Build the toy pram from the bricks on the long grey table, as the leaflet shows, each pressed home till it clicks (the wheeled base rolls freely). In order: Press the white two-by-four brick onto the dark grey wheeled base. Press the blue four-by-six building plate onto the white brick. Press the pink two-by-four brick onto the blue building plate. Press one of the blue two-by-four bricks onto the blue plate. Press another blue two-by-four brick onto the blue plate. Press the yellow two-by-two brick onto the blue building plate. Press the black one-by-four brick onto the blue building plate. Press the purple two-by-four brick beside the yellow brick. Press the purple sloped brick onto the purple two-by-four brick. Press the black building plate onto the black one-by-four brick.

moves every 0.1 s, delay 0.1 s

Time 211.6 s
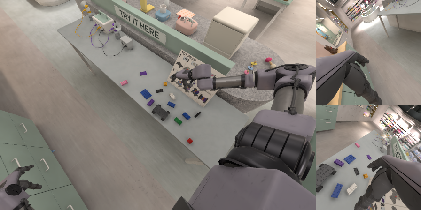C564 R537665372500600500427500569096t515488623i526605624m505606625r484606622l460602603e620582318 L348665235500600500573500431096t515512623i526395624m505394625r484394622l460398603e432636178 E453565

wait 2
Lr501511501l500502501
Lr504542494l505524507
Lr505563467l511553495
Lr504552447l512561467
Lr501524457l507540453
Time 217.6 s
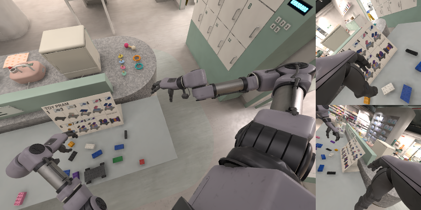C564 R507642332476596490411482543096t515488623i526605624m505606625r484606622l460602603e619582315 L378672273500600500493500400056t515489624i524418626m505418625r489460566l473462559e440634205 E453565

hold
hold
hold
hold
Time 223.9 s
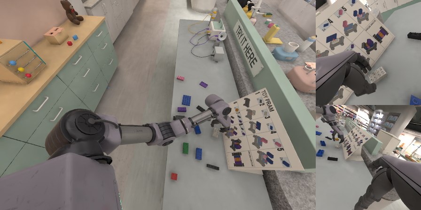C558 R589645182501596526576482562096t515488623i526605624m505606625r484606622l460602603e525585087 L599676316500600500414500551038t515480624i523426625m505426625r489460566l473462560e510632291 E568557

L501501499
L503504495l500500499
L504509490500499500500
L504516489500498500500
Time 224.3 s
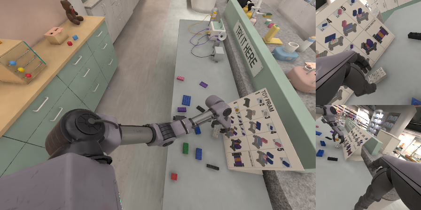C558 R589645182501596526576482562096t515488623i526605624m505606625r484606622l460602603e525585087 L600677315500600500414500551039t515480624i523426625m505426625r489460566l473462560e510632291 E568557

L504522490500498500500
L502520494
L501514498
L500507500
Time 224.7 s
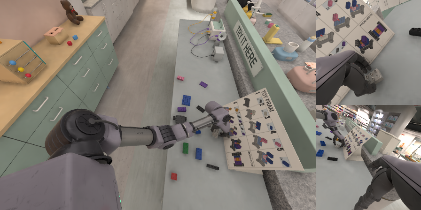C558 R589645182501597526576482562096t515488623i526605624m505606625r484606622l460602603e525585087 L601686311500600500413500549039t515480624i523426625m505426625r489460566l473462559e511632288 E568557

hold
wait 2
Lt500497500i500503500m500503500
Lt500496500i500504500m500505500
Lt500496500i500504500m500505500
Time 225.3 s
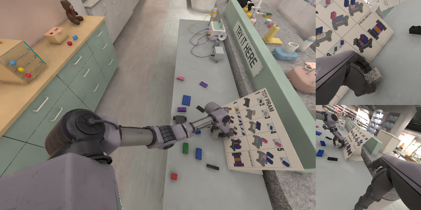C558 R589645182501596526576482562096t515488623i526605624m505606625r484606622l460602603e525585087 L601687311500600500413500549037t515479624i523427625m505427625r489460566l473462559e511632288 E568557

Lt500496500i500504500m500505500
Li500504500m500505500
Lt499500500i500504500m500502500
Lt500502500i500502500m500499500
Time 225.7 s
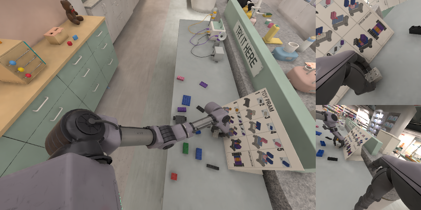C558 R589645182501596526576482562096t515488623i526605624m505606625r484606622l460602603e525585087 L601687311500600500413500549029t515476624i522432625m505433626r489460566l473462559e511632288 E568557

Lt501489498i500504499m500505498r500500498l500500499
Lt502476493i499509497m500511495r500500497l500500498
Lt503468489i499513496m500515494l500500497
L499494501i499514496r500500497
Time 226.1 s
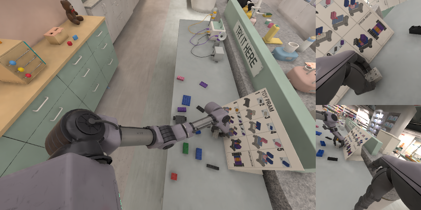C558 R589645182501596526576482562096t515488623i526605624m505606625r484606622l460602603e525585087 L601687311500600500413500549026t515474624i522433625m505433625r489460564l473462557e511632288 E568557

L498482501500499500500i499515496m500515494r500500497l500500498
L488475503500497500500l500500498
L472475507500494500500r500500497l500500498
L456482511500491500500
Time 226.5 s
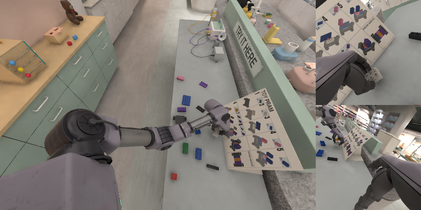C558 R589645182501596526576482562096t515488623i526605624m505606625r484606622l460602603e525585087 L597679312500600500411500546026t515474624i522433625m505433625r489460561l473462555e508634287 E568557

L449491512500489500500r500499497l500499498
L445496513499488501500
L446498513499489501500
L447498514500489500500r500499498l500499498
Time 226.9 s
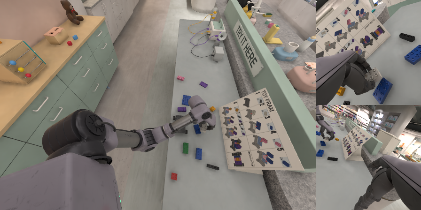C558 R589645182501596526576482562096t515488623i526605624m505606625r484606622l460602603e526585087 L575674318500600500405500531026t515474624i522433625m505433625r488459558l473462553e489646288 E568557

L448499513500489500500
L452499511499490501500
L458499510499492501500
L466500509499493500500
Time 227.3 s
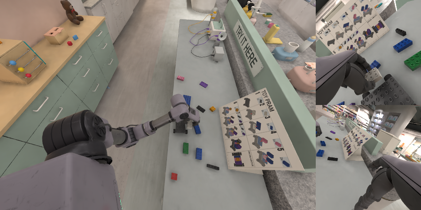C558 R589645182501596526576482562096t515488623i526605624m505606625r484606622l460602603e526585087 L551674324500600500401500514026t515474624i522433625m505433625r488458556l472461551e459651296 E568557

L473502507500494500500
L481505505500496501500
L490507503
L496505501500499500500
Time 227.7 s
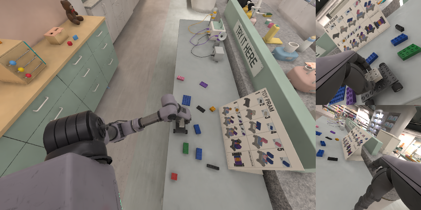C558 R589645182501596526576482562096t515488623i526605624m505606625r484606622l460602603e525585087 L542675326500600500400500508026t515474624i522433625m505433625r488458556l472461551e447650300 E568557

hold
L500501500
hold
hold
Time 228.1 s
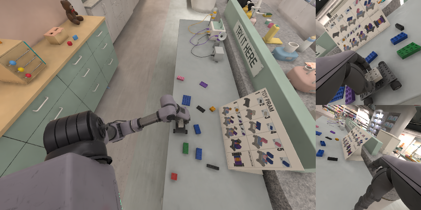C558 R589645182501596526576482562096t515488623i526605624m505606625r484606622l460602603e525585087 L542676326500600500400500507026t515474624i522433625m505433625r488458556l472461551e446650300 E568557

hold
L500501500499501499500
L500502500
L500502501499502499500
L500502500498502498500
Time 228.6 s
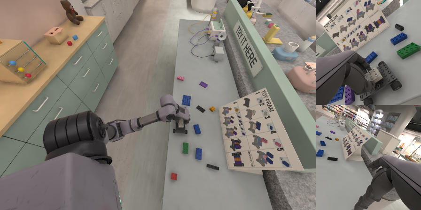C558 R589645182501596526576482562096t515488623i526605624m505606625r484606622l460602603e525585087 L542676326501600499400501508026t515474624i522433625m505433625r488458556l472461551e446649301 E568557

L500502500
L500503500
L500503499
L500503500
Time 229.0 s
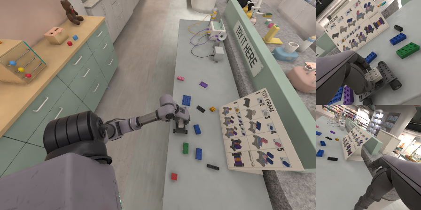C558 R589645182501596526576482562096t515488623i526605624m505606625r484606622l460602603e525585087 L542678326502600498400502510026t515474624i522433625m505433625r488458556l472461551e444649302 E568557

hold
hold
hold
hold
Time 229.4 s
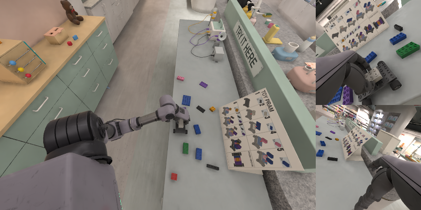C558 R589645182501596526576482562096t515488623i526605624m505606625r484606622l460602603e525585087 L542678326502600498400503510026t515474624i522433625m505433625r488458556l472461551e444649302 E568557

hold
L499503500
L499505500
L498507500
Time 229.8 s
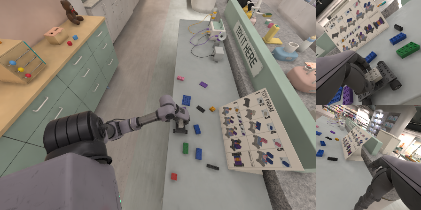C558 R589645182501596526576482562096t515488623i526605624m505606625r484606622l460602603e525585087 L542678326502600498400503510026t515474624i522433625m505433625r488458556l472461551e444649302 E568557

L497509499
L496511499
L496513499500500501500
L495514499
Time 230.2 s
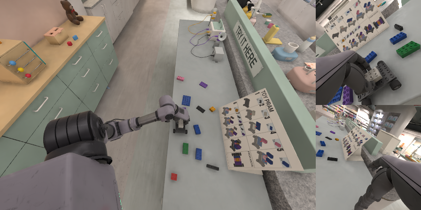C558 R589645182501596526576482562096t515488623i526605624m505606625r484606622l460602603e525585087 L542679326503600498401503510025t515473624i522433625m505433625r488458556l472461551e443649301 E568557

L494514499
L494516498
L493519498
L498501498499500501500
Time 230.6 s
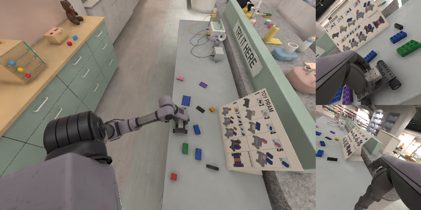C558 R578648181501596526576482562096t515488623i526605624m505606625r484606622l460602603e514588086 L532682327504600499401504510025t515473623i522433625m505433625r488458556l472461551e433652301 E568557

hold
L499502498
hold
hold
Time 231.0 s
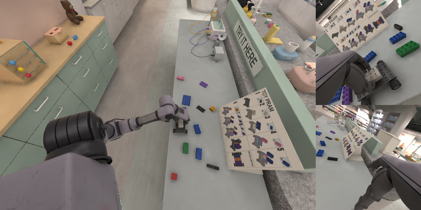C558 R589644182501596526576482562096t515488623i526605624m505606625r484606622l460602603e525585087 L542679327503600498401503510026t515473623i522433625m505433625r488458556l472461551e443649302 E568557

hold
hold
L499501500500500501500
L499499499
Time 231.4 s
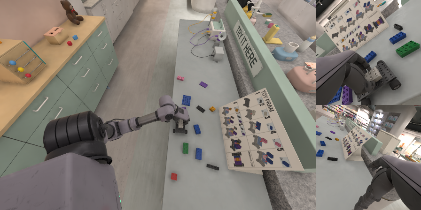C558 R589645182501596526576482562096t515488623i526605624m505606625r484606622l460602603e525585087 L542679326503600498401503510025t515473623i522433625m505433625r488458556l472461551e444649302 E568557

L499496499
L500488500
L501479500
L503475496
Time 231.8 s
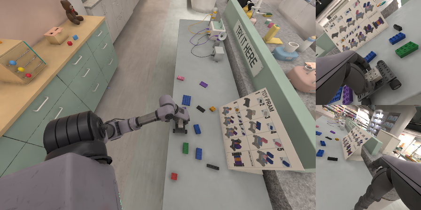C558 R589645182501596526576482562096t515488623i526605624m505606625r484606622l460602603e525585087 L541677326502600498401502510026t515473623i522433625m505433625r488458556l472461551e444648302 E568557

L505478491
L508487487
L509497487
L506502490
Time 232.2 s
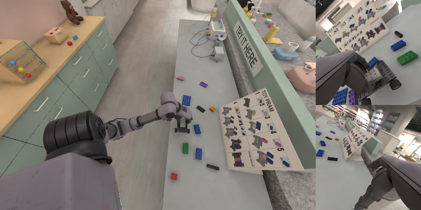C558 R589645182501596526576482562096t515488623i526605624m505606625r484606622l460602603e525585087 L543668323502600498400502510026t515473623i522433625m505433625r488458556l472461551e448649301 E568557

L503504494
hold
hold
hold
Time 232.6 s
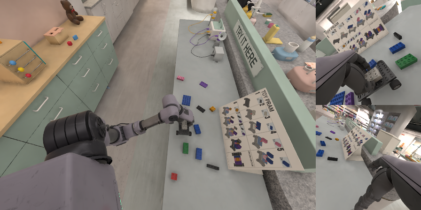C558 R589645182501597526576482562096t515488623i526605624m505606625r484606622l460602603e525585087 L545669320502600498401502510026t515473623i522433625m505433625r488458556l472461551e451651296 E568557

B503499500
B514497500
B528494500
B541492500
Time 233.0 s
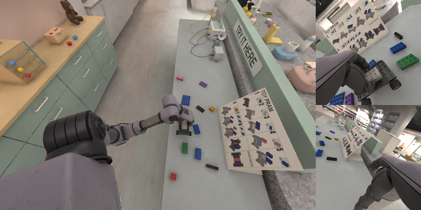C557 R588644184501597526576482563096t515488623i526605624m505606625r484606622l460602603e525584089 L544669322502600498400502509026t515473623i522433625m505433625r488458556l472461551e450651298 E568557

B551490500
B556488500
B557488500
B555489500
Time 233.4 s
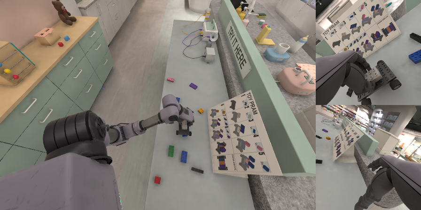C557 R590644186501596526576482563096t515488623i526605624m505606625r484606622l460602603e524584090 L546669324502600498400502509026t515473623i522433625m505433625r488458556l472461551e449651299 E568557

B547491500
B537492500
B522495500
B509498500
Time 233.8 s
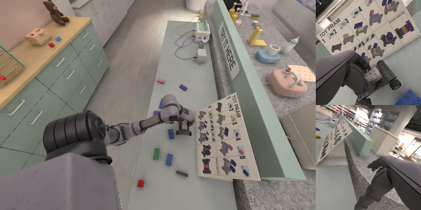C558 R587644186501596526576482563096t515488623i526605624m505606625r484606622l460602603e523584090 L543669324502600498400503509026t515473623i522433625m505433625r488458556l472461551e447651299 E568557

hold
hold
hold
hold
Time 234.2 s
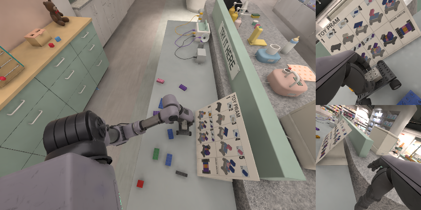C558 R586644185501596526576482563096t515488623i526605624m505606625r484606622l460602603e523584090 L541669323502600498400502509026t515473623i522433625m505433625r488458556l472461551e448651299 E568557

hold
hold
hold
L500505500
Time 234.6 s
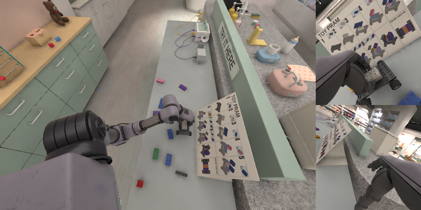C558 R586644186501596526576482563096t515488623i526605624m505606625r484606622l460602603e523584090 L541669323502600498400502509026t515473623i522433625m505433625r488458556l472461551e448651299 E568557

L500511500
L500515500
L500515500500500499500
L500514500
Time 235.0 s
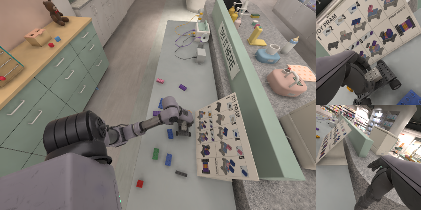C558 R586644186501596526576482563096t515488623i526605624m505606625r484606622l460602603e523584090 L541674324502600498400503509026t515473623i522433625m505433625r488458556l472461551e447651298 E568557

L499512500
L500508500
L500505500
hold
